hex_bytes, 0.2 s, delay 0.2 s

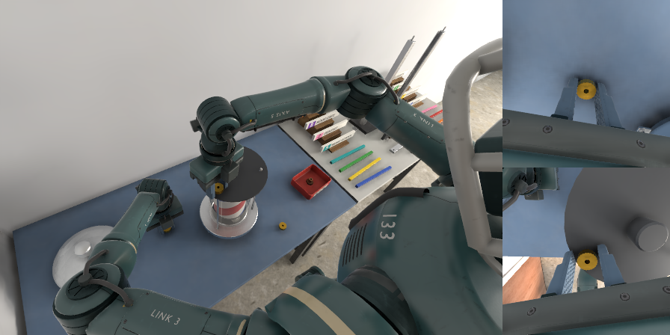R -26 488 330, 0 100 1, 65 0 76, 33. L -185 751 344, 0 100 0, 82 0 57, 24. Base. Camera 766, 9 77 63, 99 -11 0

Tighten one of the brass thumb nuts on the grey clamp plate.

8058007FD7FA7F684ED07800800800800800800D26800800800
